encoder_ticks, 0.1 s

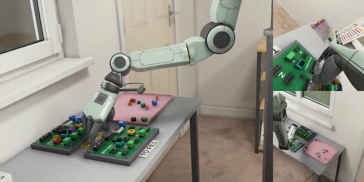R joints -55 9 78 29 -57 -72, 317 489 53, 22 11 -97, -38 93 1, 36, tips 17 18 148, 19 93 150, 8 55 76, -14 52 67. Torso joints 770. Camera -623 1045 576, 75 -58 -32, -64 -77 -9
1420,2147,2931,2378,1402,1234,36,17,18,148,19,93,150,8,55,76,-14,52,67,770

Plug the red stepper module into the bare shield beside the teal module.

1468,2124,2987,2396,1356,1197,30,20,23,148,19,89,150,8,53,90,-13,49,80,770
